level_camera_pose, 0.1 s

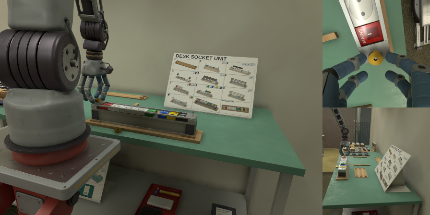R -254 222 804, -6 100 4, -51 0 -86, 33, tips 18 -24 146, 18 25 147, -18 24 146, -18 -24 146. Base. Camera 322, 1 30 95, 100 -4 0
R436556451494600504449500414033t500500500i500500500m500500500r500500500 B500500500

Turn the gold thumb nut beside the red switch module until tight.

R436556451494600504449500414031t500502500i500497500m500499500r500501500
